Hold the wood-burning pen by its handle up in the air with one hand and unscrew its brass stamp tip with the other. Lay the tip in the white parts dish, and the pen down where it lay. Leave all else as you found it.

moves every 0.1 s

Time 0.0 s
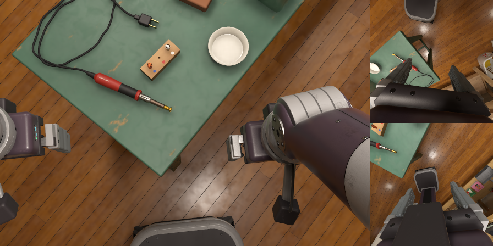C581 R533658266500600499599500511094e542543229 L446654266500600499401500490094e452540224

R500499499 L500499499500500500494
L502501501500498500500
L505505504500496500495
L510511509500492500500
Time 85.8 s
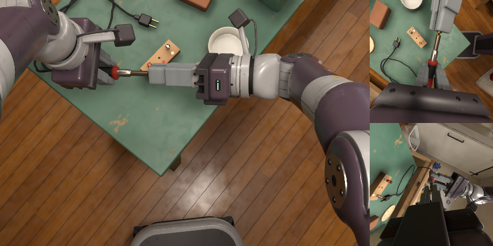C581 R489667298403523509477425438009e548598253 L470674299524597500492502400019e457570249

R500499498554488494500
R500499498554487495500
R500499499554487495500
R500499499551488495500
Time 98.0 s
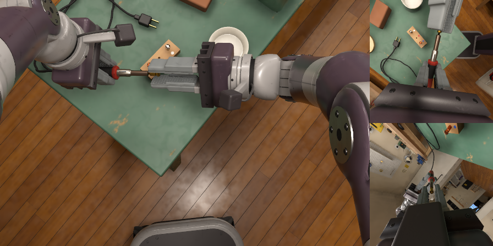C581 R489667298403523510508567426020e547591263 L470675299524597500492502400019e457570249

R500499498480505502500
R500499499
R500499499500500500500
R500499499500500500480
hold
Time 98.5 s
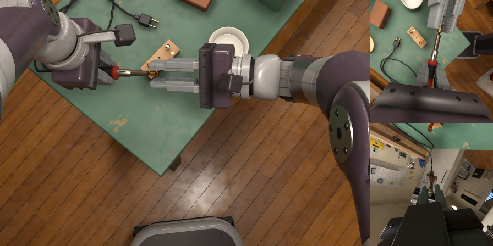C581 R489667298403523510504552415020e547591263 L470675299524597500492502400019e457570249

hold
hold
hold
hold
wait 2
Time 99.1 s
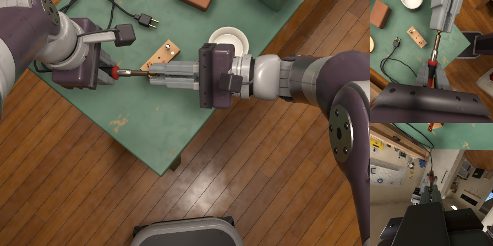C581 R489667298403523510504553415009e547591263 L470675299524597500492502400019e457570249

R500499499512497499500
R500499499534492497500
R500499499549489495500
R500499499554488494500
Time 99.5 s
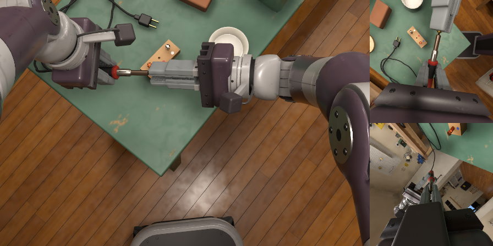C581 R489667298403522510513583445009e547592263 L470674299524597500493502400019e457570249

R500499499554487494500
R500499499554487494500
R500499499554488495500
R500499499554488495500
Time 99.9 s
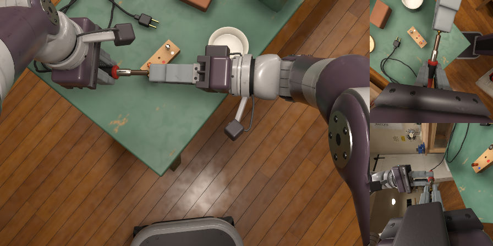C581 R489667298403522509524594525009e548593262 L470674299524597500493502400019e456570249

R500498499554488494500
R500498498554488494500
R500498498555487494500
R500499499554487494500
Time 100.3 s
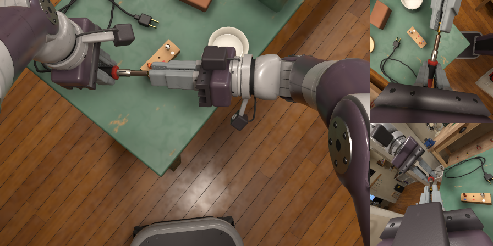C581 R489667298403522509518543588009e548593261 L470674299525597500492502400019e456570249

R500499499554488495500
R500499499554488495500
R500498499554488495500
R500498498554488495500
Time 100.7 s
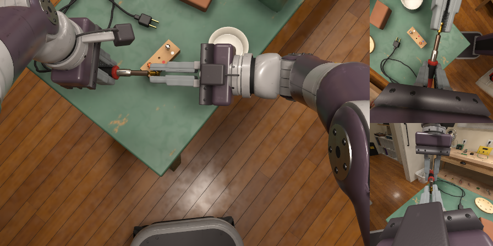C581 R489667298403522509500464593009e548594259 L470674299525597500492502400019e456570249

R499498498554488495500
R499498498554487495500
R500499498555487494500
R500499498555488495500
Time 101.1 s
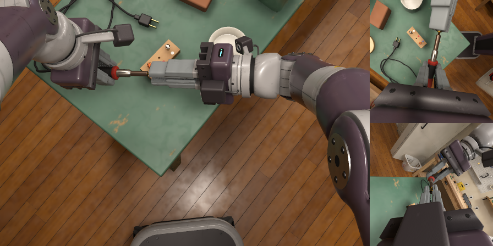C581 R489667298403523509482409537009e548595257 L470674299525597500492502400019e456570249

R500499498554488495500e500507492 Le500502501
R500499498554487495500
R500499498554487494500
R500499498554488495500
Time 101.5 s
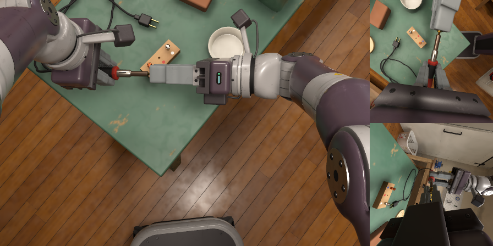C581 R489667298403523509475414456009e548597254 L470674299524597500492502400019e456570249

R500499499554488495500
R500499499554488495500
R500499499554487495500
R500499498554487494500
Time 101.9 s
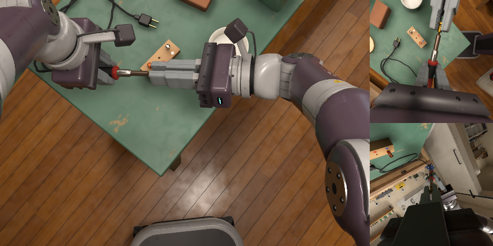C581 R489667298403523509485476404009e548599251 L470674299524597500492502400019e457570249

R501499498546490495500
R502498498532493497500
R503498498518496498500
R503499499508498499500
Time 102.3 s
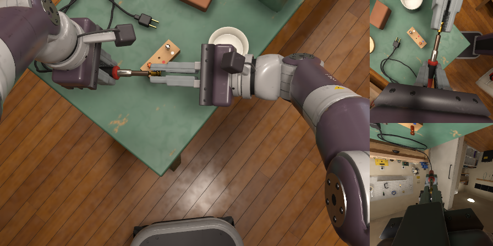C581 R489667298403523510496526404009e549600248 L470674299525597500492502400019e457570249

R502499499
hold
hold
R502499499499500500511
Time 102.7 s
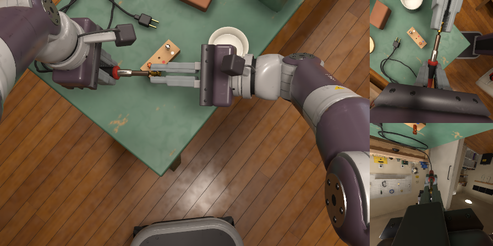C581 R489667298403523510497528404009e549600248 L470674299524597500492502400019e457570249

hold
hold
hold
R499499499496501501500
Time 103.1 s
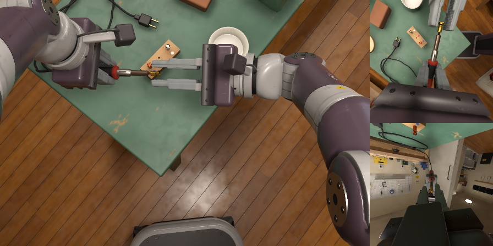C581 R490667298403523509497527404020e549600249 L470674299524597500492502400019e457570249

R498499499488503502500
R497499498475506502500
R498499498460509504500
R500499499450511505500
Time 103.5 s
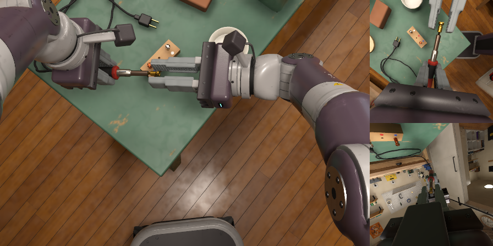C581 R489667298403523509486482403020e548599250 L470674299524597500492502400019e457570249

R501499499446512505500
R500499499445513505500
R500499499446513505500
R500499499446512505500
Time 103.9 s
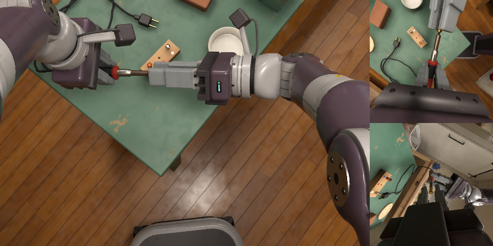C581 R489667298403523509476416451020e548597253 L470675299524597500492502400019e457570249

R500499498446512505500
R500499499446513505500
R500499499446513505500
R500499499446512506500
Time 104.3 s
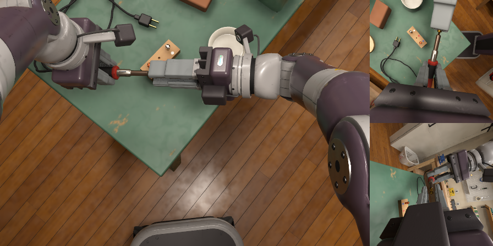C581 R489667298403523509481407532020e548595256 L470674299524597500492502400019e457570249

R500499499446512506500
R500499498446512505500
R500499498446512505500
R500499499447512505500
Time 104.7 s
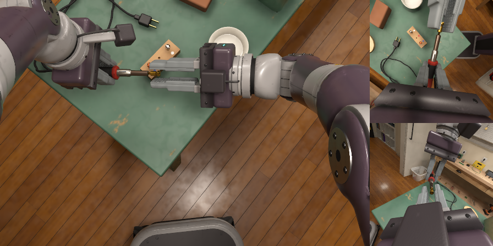C581 R489667298403522509499459591020e548594259 L470675299524597500492502400019e457570249

R500499499446512505500
R500499499446512505500
R500499499446512505500
R500499499446513505500
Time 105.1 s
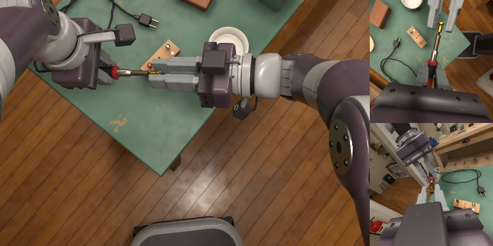C581 R489667298403522509517538591020e548593260 L470675299524597500492502400019e457570249

R500499499446513506500
R500499499446512506500
R500499499446512506500
R500499498446512505500
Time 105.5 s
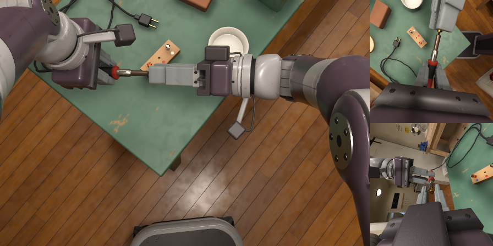C581 R489667298403522509524592530020e548593262 L470675299524597500492502400019e457570249

R500499498446512505500
R500499499447512505500
R500499499446512506500
R500499499446513506500
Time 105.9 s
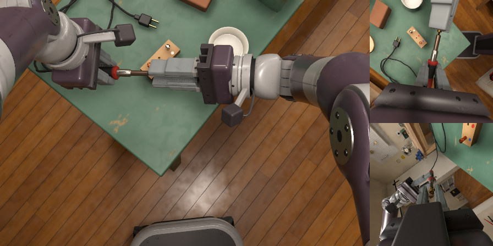C581 R489667298403522509515585450020e548592263 L470675299524597500492502400019e457570249

R500499499446513505500
R500499499458510504500
R500499498480505502500
R500499499495501501500
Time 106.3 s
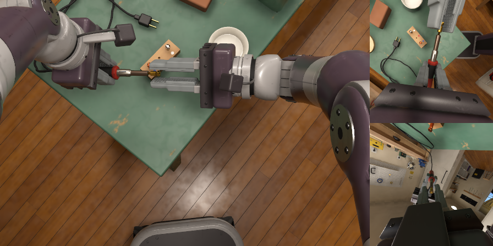C581 R489667298403523510504552415020e547591263 L470674299524597500492502400019e457570249

hold
R500499499501500500480
hold
hold
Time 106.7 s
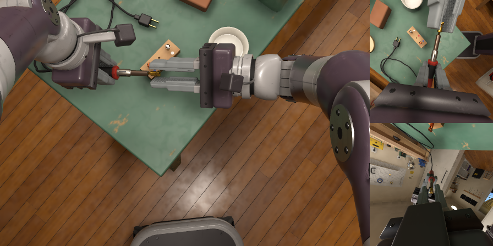C581 R489667298403523510504553415020e547591263 L470675299524597500492502400019e457570249

hold
hold
hold
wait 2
R500499499512497499500
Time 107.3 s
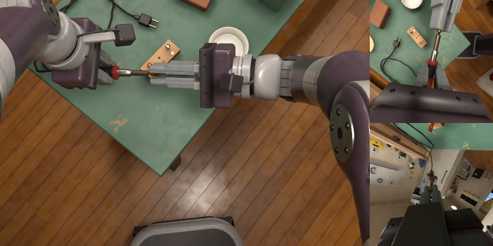C581 R489667298403523510504553415009e547591263 L470675299524597500492502400019e457570249

R500499499533492497500
R500499498549489495500
R500499498554488494500
R500499499554487494500
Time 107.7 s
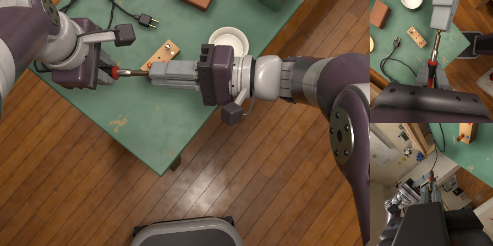C581 R489667298403522510517592464009e548592263 L470675299524597500492502400019e457570249

R500499499554487494500
R500499499554488495500
R500499499554488495500
R500498499554488494500
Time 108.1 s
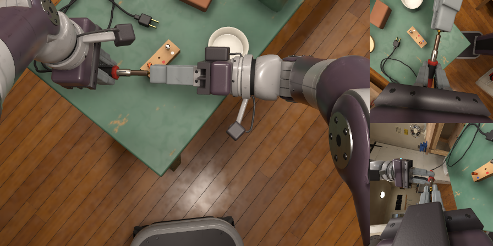C581 R489667298403522509523586544009e548593262 L470674299524597500492502400019e457570249

R500498498554488494500
R499499499554488494500
R500499499555487494500
R500499499554487494500
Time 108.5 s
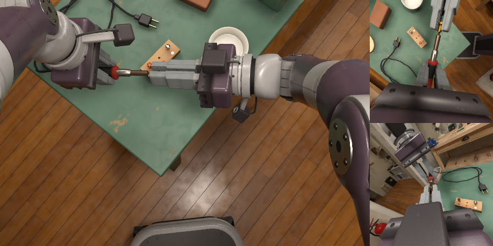C581 R489667298403522509514524596009e548593260 L470674299525597500492502400019e456570249

R500499498554488495500
R500498498554488495500
R499498498554488495500
R499499499554487495500
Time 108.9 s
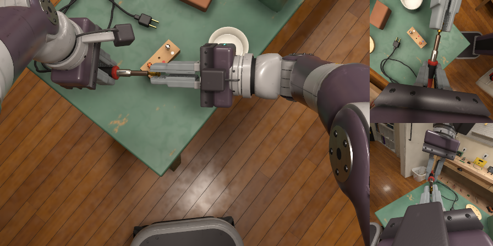C581 R489667298403523509495446584009e548594259 L470674299525597500492502400019e456570249

R500499499554487495500
R500499498554488495500
R500499498554488495500
R499499498554488495500
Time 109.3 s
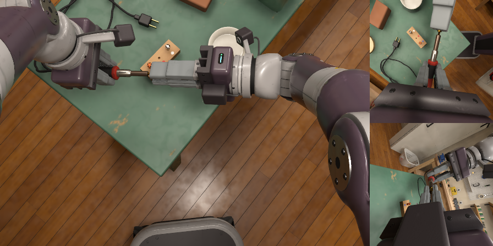C581 R489667298403523509479404517009e548595257 L470674299525597500492502400019e456570249

R499499498554488494500e500506491 Le501502502
R500499498554488494500
R500499498554487495500
R500499498554487495500
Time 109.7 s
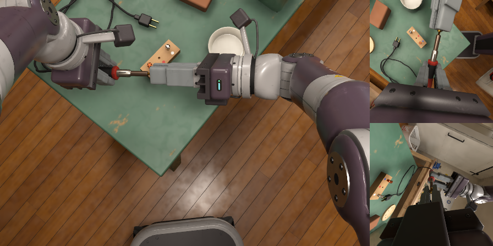C581 R489667298403523509476425438009e548597253 L470674299524597500492502400019e456570249

R500499499554487495500
R499499499555487495500
R499499498555488495500
R501499498546490495500
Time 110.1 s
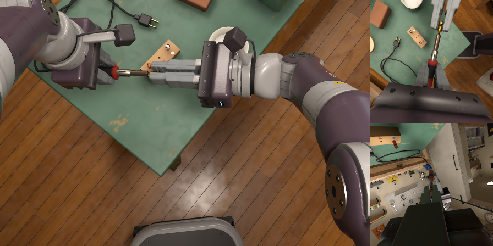C581 R489667298403522510489496401009e548600250 L470674299524597500492502400019e457570249

R503498498532493496500
R503498499518496498500
R502498499507498500500
R502499499
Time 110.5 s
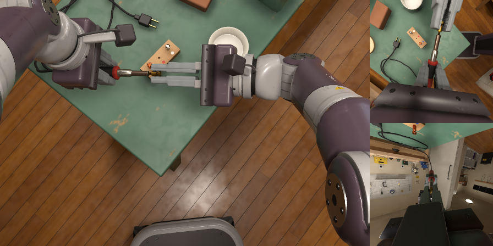C581 R490667298403523509497528404009e549601249 L470674299524597500492502400019e457570249

R502499499500500500500
hold
R502498498499500500511
hold
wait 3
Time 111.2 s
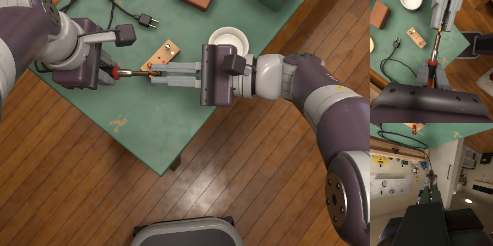C581 R490667298403523509497528404009e549601249 L470674299525597500492502400019e457570249

hold
hold
hold
R499499499496501500500
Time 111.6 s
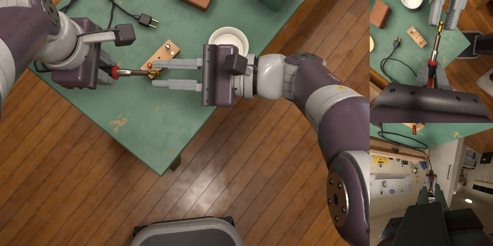C581 R490667298403523509497527404020e549600249 L470674299524597500492502400019e457570249

R498500500489503501500
R497500500475506503500
R498500499459509504500
R500499498450511505500
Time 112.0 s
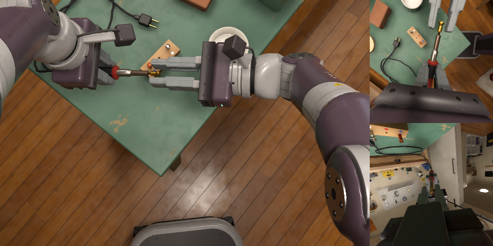C581 R489667298403523509489491401020e548600250 L470674299524597500492502400019e457570249

R500499498446512505500
R500499499446513505500
R500499499446513505500
R500499498446512505500
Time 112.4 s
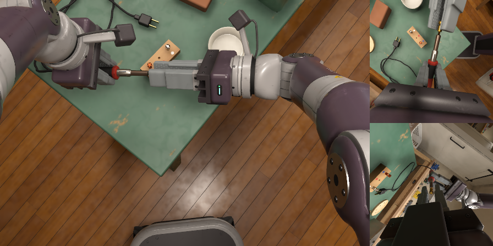C581 R489667298403523509476422442020e548597253 L470674299524597500492502400019e457570249

R500499499446512505500
R500499499446512505500
R500499499446512505500
R500498499446513505500
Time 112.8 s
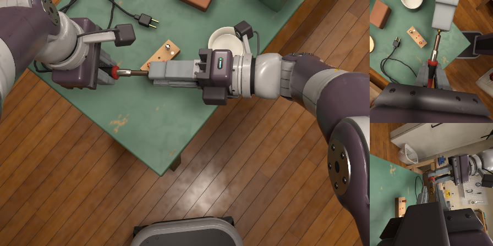C581 R489667298403523508480404521020e548596256 L470675299524597500492502400019e457570249

R500499499446513505500
R500499498446512505500
R500499498447512505500
R500499499446512505500
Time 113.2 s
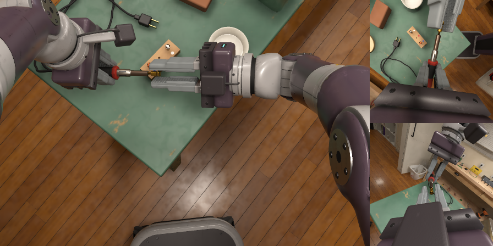C581 R489667298403523509496450586020e548594258 L470674299524597500492502400019e457570249

R500499499446512506500
R500499499446512506500
R500499499446512505500
R500498499446512505500
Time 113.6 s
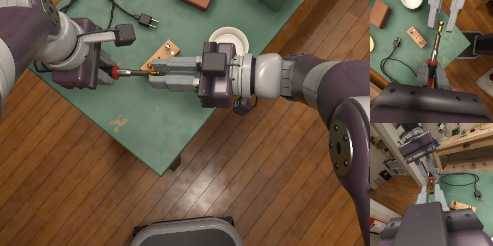C581 R489667298403522509515529595020e548593260 L470675299524597500492502400019e457570249

R500499499446513505500
R500499499447513505500
R500499499447512506500
R500499498446512506500
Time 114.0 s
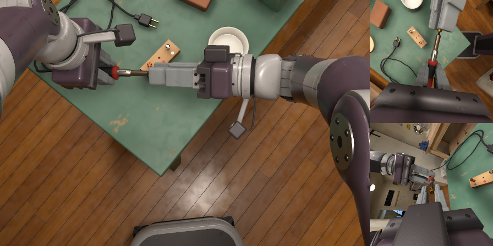C581 R489667298403522510524588541020e548592262 L470674299524597500492502400019e457570249

R500499498446512505500
R500499499446512505500
R500499499446512506500
R500499499446513506500
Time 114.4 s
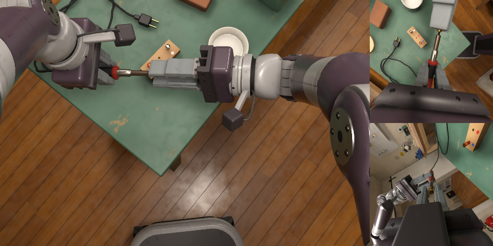C581 R489667298403523509517590460020e548592263 L470674299524597500492502400019e457570249

R500499499446513505500
R500499499458509504500
R500499498480504502500
hold
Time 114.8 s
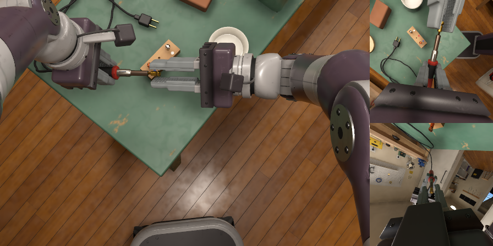C581 R489667298403523509505553415020e548591263 L470675299524597500492502400019e457570249

R500499499
R500499499500500500480
hold
hold
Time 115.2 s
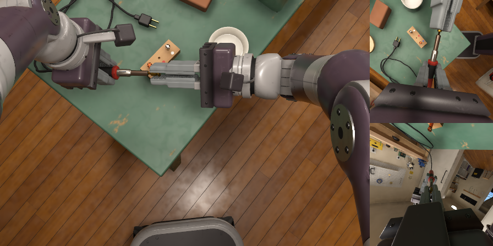C581 R489667298403523509505552415009e548591263 L470674299524597500492502400019e457570249

hold
R500499499513498499500
R500499499534493497500
R500499499549489496500
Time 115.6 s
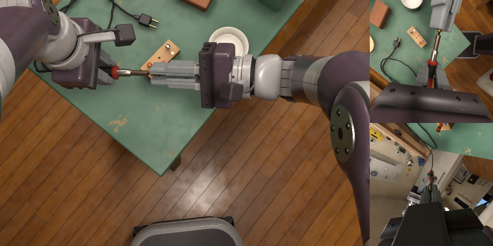C581 R489667298403523510509570429009e548591263 L470674299524597500492502400019e457570249

R500499499554487495500
R500499499554488494500
R500499499554488494500
R500499499554487494500
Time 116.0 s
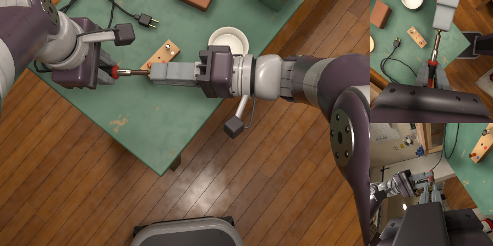C581 R489667298403522510523597504009e548592262 L470674299524597500493502400019e456570249

R500499499555487494500
R500499499555488495500
R500498499554488495500
R500498499554488495500
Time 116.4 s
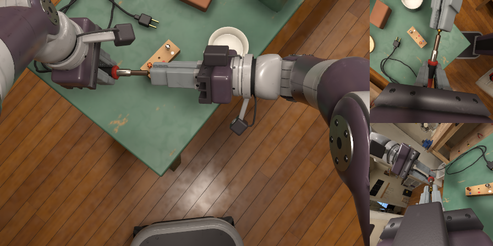C581 R489667298403522509521560577009e548593261 L470674299525597500492502400019e456570249

R500499499554488495500
R500499498554488494500
R500498498554488494500
R499498499554488495500
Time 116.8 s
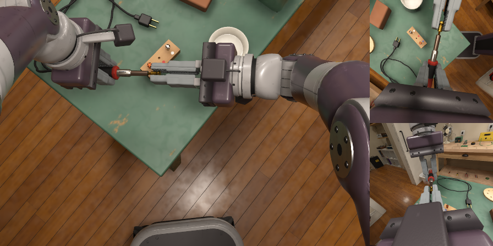C581 R490667298403523509505484599009e548593260 L470674299525597500492502400019e456570249

R499499499554487495500
R500499498555487495500
R500499498555488495500
R500499498554488495500
